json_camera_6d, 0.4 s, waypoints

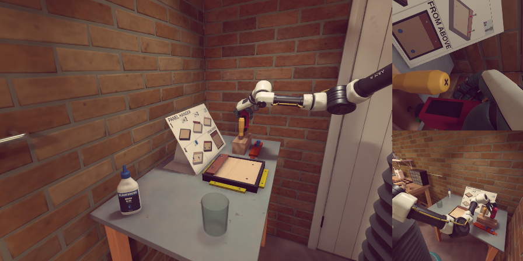R 283 -77 1096, 28 62 73, -90 -10 43, 50, tips 15 14 125, 21 79 125, 4 80 125, -12 80 121, -27 79 109. Base. Camera 448, -4 -95 -30
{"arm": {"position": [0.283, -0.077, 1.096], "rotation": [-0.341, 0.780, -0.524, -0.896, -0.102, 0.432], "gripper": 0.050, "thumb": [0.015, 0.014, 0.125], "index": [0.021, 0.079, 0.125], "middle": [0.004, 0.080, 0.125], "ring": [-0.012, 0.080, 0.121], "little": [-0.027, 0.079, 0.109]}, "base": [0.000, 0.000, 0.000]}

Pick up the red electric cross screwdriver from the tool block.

{"arm": {"position": [0.283, -0.077, 1.096], "rotation": [-0.342, 0.780, -0.525, -0.896, -0.102, 0.432], "gripper": 0.023, "thumb": [0.015, 0.023, 0.124], "index": [0.021, 0.071, 0.125], "middle": [0.004, 0.069, 0.125], "ring": [-0.013, 0.067, 0.122], "little": [-0.027, 0.071, 0.109]}, "base": [0.000, 0.000, 0.000]}
